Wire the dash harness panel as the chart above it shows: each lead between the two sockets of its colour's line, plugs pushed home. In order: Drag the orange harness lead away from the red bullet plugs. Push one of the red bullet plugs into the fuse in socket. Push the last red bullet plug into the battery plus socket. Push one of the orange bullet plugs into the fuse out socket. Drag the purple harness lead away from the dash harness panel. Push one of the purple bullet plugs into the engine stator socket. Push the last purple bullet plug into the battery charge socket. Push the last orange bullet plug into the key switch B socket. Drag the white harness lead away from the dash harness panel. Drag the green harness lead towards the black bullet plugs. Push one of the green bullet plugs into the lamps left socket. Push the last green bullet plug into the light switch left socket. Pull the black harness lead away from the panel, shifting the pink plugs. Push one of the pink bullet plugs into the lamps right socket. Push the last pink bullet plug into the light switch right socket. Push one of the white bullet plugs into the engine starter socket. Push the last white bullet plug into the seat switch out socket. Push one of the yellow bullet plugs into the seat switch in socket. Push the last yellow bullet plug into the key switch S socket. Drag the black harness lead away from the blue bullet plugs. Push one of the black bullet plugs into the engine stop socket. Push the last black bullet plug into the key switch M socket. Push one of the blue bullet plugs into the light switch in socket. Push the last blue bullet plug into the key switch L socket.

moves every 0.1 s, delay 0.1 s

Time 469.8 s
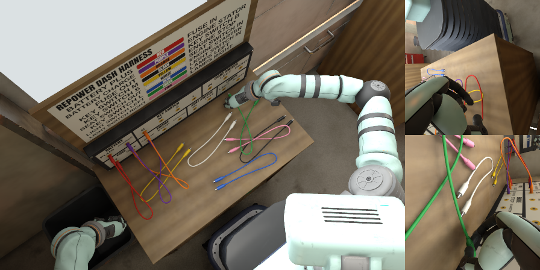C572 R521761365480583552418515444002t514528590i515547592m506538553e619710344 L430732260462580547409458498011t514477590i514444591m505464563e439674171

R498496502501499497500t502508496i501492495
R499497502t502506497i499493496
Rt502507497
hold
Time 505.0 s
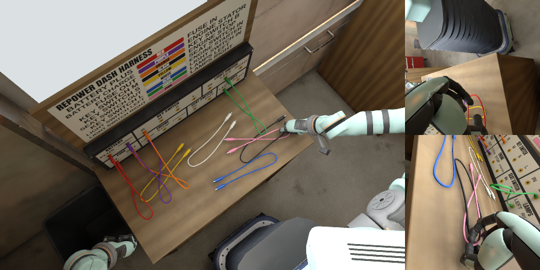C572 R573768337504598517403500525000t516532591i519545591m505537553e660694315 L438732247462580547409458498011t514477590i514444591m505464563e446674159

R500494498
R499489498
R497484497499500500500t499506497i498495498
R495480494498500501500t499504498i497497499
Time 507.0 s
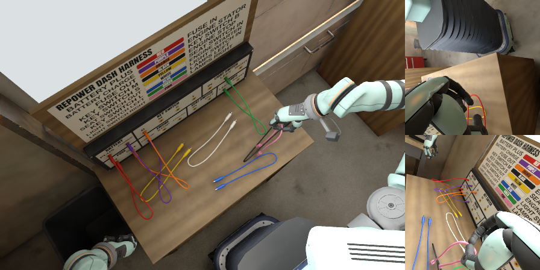C572 R550707317496598482403501524000t515532591i516545592m505538553e647678323 L438732247462580547409458498011t514477590i514444591m505464563e446674159

R500482499498500501500
R500487499498501501500m500499502
R501491499498500501500
R501494499
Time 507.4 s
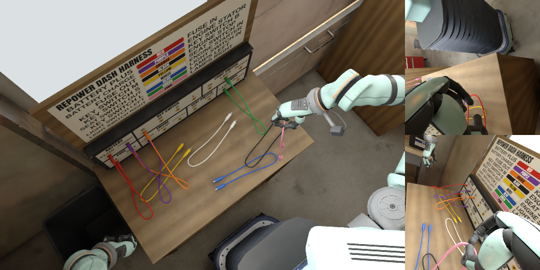C572 R550701317495598479403500524000t515532591i516545592m505538554e646676324 L438732247462580547409458498011t514477590i514444591m505464563e446674159

Rm500500501
hold
hold
hold
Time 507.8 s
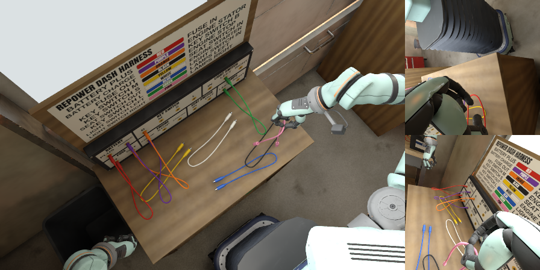C572 R550700317495597478403500524000t515532591i516545592m505537555e646676324 L438732247462580547409458498011t514477590i514444591m505464563e446674159

hold
hold
hold
hold
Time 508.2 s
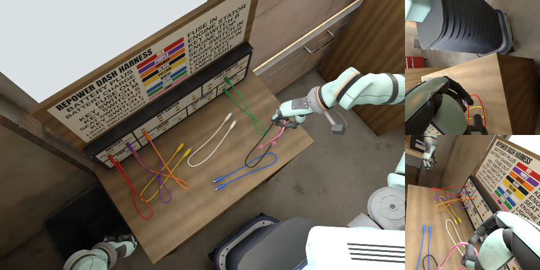C572 R550700317495597478403500524000t515532591i516545592m505537555e646676324 L438732247462580547409458498011t514477590i514444591m505464563e446674159

hold
hold
hold
hold
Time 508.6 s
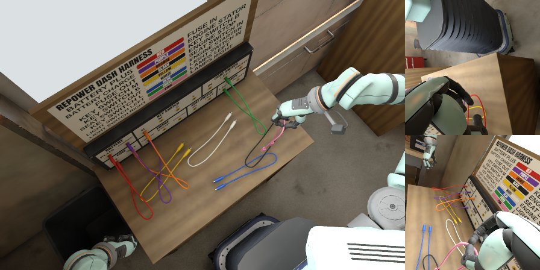C572 R550700317495597478403500524000t515532591i516545592m505537555e646676324 L438732247462580547409458498011t514477590i514444591m505464563e446674159

hold
hold
hold
hold
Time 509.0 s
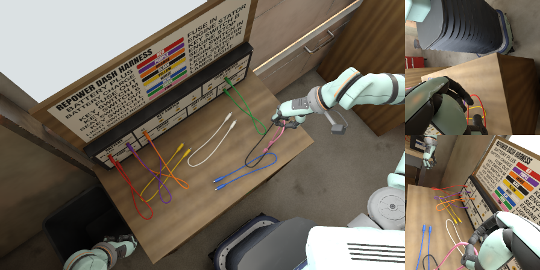C572 R550700317495597478403500524000t515532591i516545592m505537555e646676324 L438732247462580547409458498011t514477590i514444591m505464563e446674159

hold
hold
hold
hold
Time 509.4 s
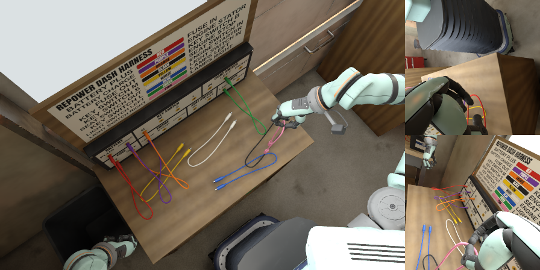C572 R550700317495597478403500524000t515532591i516545592m505537555e646676324 L438732247462580547409458498011t514477590i514444591m505464563e446674159

hold
hold
hold
hold
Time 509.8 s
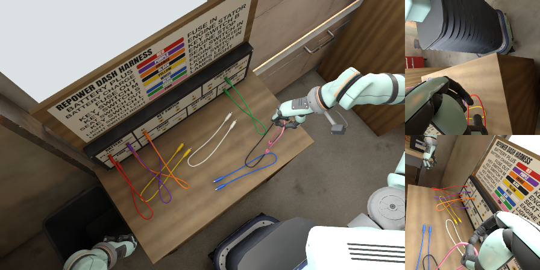C572 R550700317495597478403500524000t515532591i516545592m505537555e646676324 L438732247462580547409458498011t514477590i514444591m505464563e446674159

hold
hold
R501499499501501501500
R502499499502502502500
R504499499503503503500
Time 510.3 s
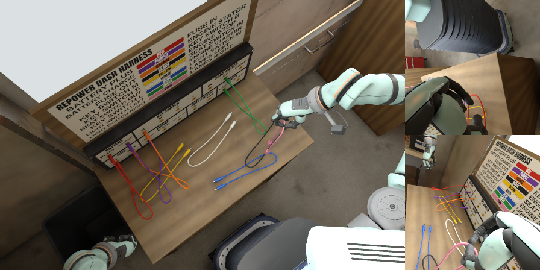C572 R550700317494597478403499524000t515532591i516545592m505537555e646676324 L438732247462580547409458498011t514477590i514444591m505464563e446674159

R506499500504503504500
R508498502505504505500
R509498504505506505500
R510499508506507506500
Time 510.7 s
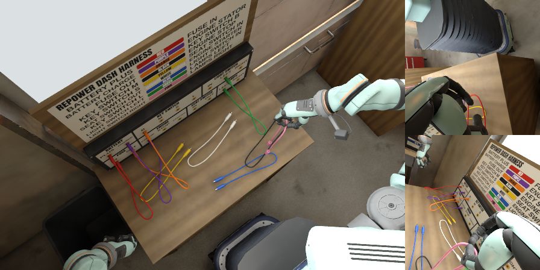C572 R551700318487598485405492529000t515532591i516545592m505537555e652674319 L438732247462580547409458498011t514477590i514444591m505464563e446674159

R511499513506507507500
R511499518507507507500
R510498522508508507500
R509498526508508507500
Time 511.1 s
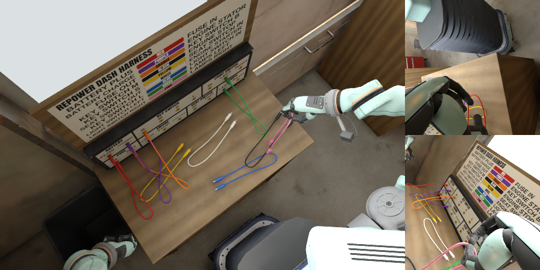C572 R555700323478597494409481537000t515532591i516545592m505537555e660667309 L438732247462580547409458498011t514477590i514444591m505464563e446674159

R506499530507508507500
R501499534506507507500i501496498
R497499537506507506500t501506497i501495497
R493500539506507506500m500501499
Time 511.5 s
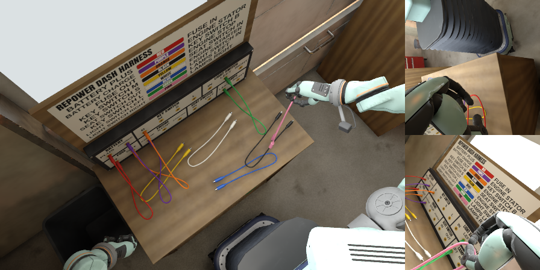C572 R557699338467594509417466545000t515532591i516545592m505537555e662663305 L438732247462580547409458498011t514477590i514444591m505464563e446674159

R489500539505506506500t501507496i501494497m500501498
R486500538505506505500t501508495i501493496
R483500535505505504500
R482500532504505504500m500500499
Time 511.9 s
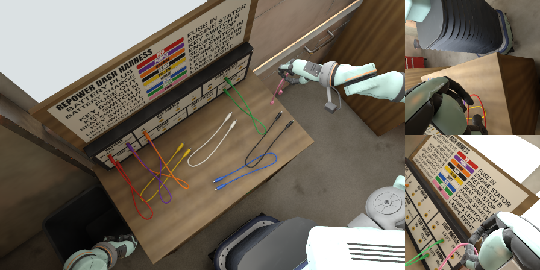C572 R552700355460590519425456549000t515532591i516544592m505538554e658674315 L438732248462580547409458498011t514477590i514444591m505464563e446674159

R483501528503504504500
R485501524503503503500
R487502519503503502500
R489501514502502502500
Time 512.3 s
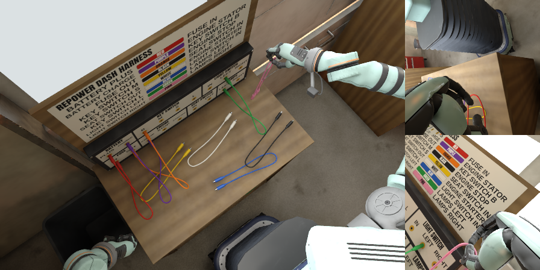C572 R544701369457587525430451551000t514532591i516544592m505538553e649684323 L438732248462580547409458498011t514477590i514444591m505464563e446674159

R491501511501502502500
R494501507t501506497i501495498
R496501504501501501500t501504498i501497499m500500501
R498500502
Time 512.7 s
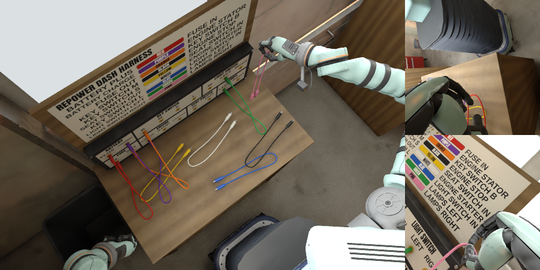C572 R540702374456586527432449552000t514532591i516544592m505538553e644689326 L438732248462580547409458498011t514477590i514444591m505464563e446674159

Rm500499502
R501498499i500497498
hold
Rm500500501
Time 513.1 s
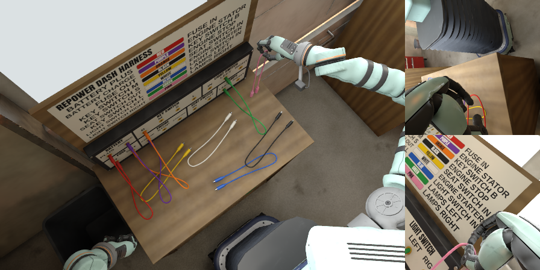C572 R539703375456585528433448552000t515532591i516544592m505537554e644690327 L438732247462580547409458498011t514477590i514444591m505464563e446674159

hold
hold
hold
hold
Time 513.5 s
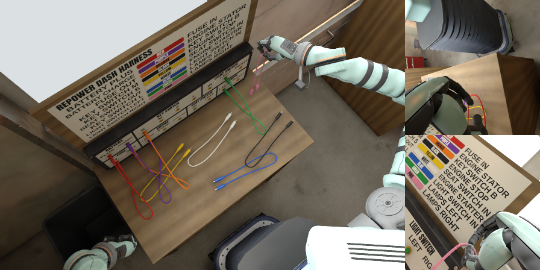C572 R539703375456585528433448552000t514532591i516545592m505537555e644690327 L438732247462580547409458498011t514477590i514444591m505464563e446674159

hold
hold
hold
hold
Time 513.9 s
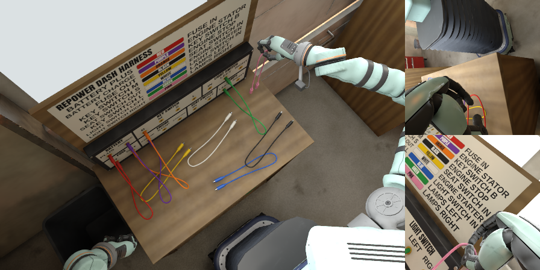C572 R539703375456585528433448552000t514532591i516545592m505537555e644690327 L438732247462580547409458498011t514477590i514444591m505464563e446674159

hold
hold
hold
hold
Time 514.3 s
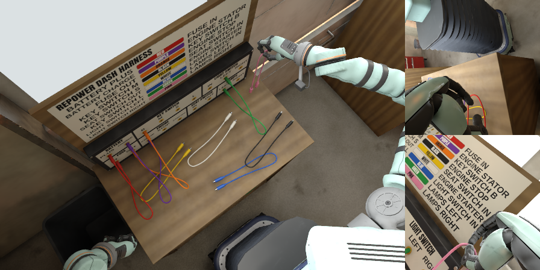C572 R539703375456585528433448552000t514532591i516545592m505537555e644690327 L438732247462580547409458498011t514477590i514444591m505464563e446674159

hold
hold
hold
hold
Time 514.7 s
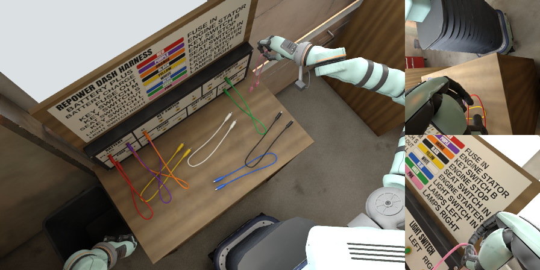C572 R539703375456585528433448552000t514532591i516545592m505537555e644690327 L438732247462580547409458498011t514477590i514444591m505464563e446674159

hold
R501498499501499498500
R501498499501499496500
R500498500501499494500
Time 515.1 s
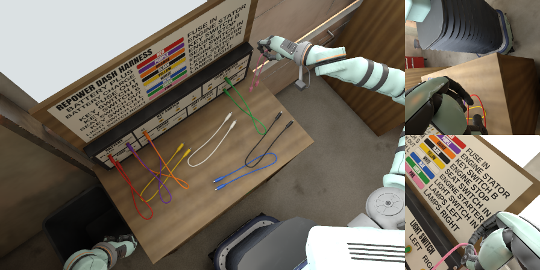C572 R539703375457586529431449551000t514532591i516545592m505537555e644690327 L438732247462580547409458498011t514477590i514444591m505464563e446674159

R500499500502498491500
R500499499503498489500
R501499498504498487500
R503501497504497485500
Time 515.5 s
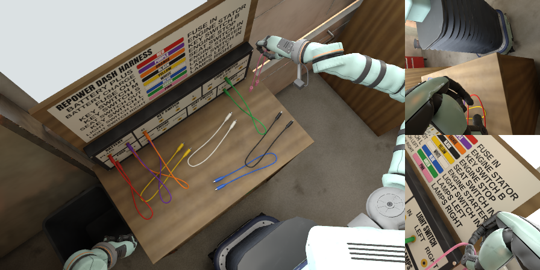C572 R540703375469590531423458548000t514532591i516545592m505537555e641688328 L438732248462580547409458498011t514477590i514444591m505464563e446674159

R505503494504497485500
R508506489504496486500
R511509484502495487500
R515512480501495489500t501505497i501496498
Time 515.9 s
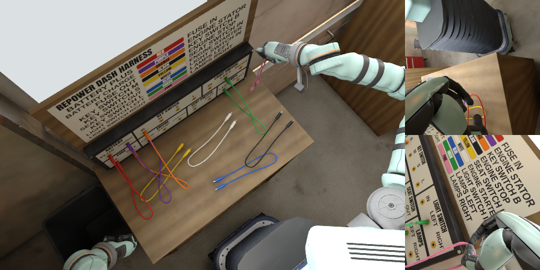C572 R543706372488593535413473541000t514532591i516545592m505537555e639685329 L438732248462580547409458498011t514477590i514444591m505464563e446674159

R518515476499495491500t501506497
R521518471496495494500i501495497m500501499
R523521468494496496500t501507496i501494497m500501498
R526524466491496498500t501508496
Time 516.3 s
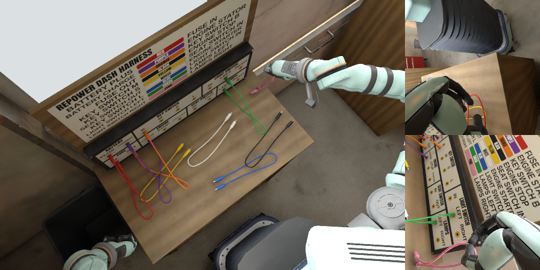C572 R551714361496595532407485535000t515532591i516545592m505537555e645682325 L438732247462580547409458498011t514477590i514444591m505464563e446674159

R527527464489495500500t501508495i501493496
R526530465489495500500m500500499
R525532467489496500500
R523535470488496500500
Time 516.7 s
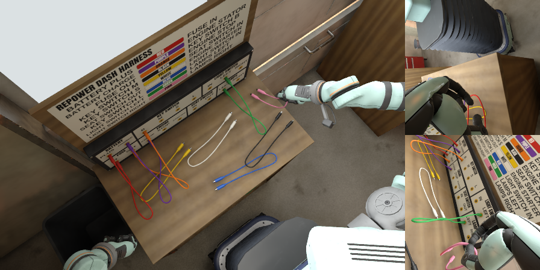C572 R562727346496598518405490530000t515532591i516545592m505538553e656676316 L438732247462580547409458498011t514477590i514444591m505464563e446674159

R521537472488495500500
R518538475488496500500
R516538479489496500500
R513536482490496500500t501507496i501494497
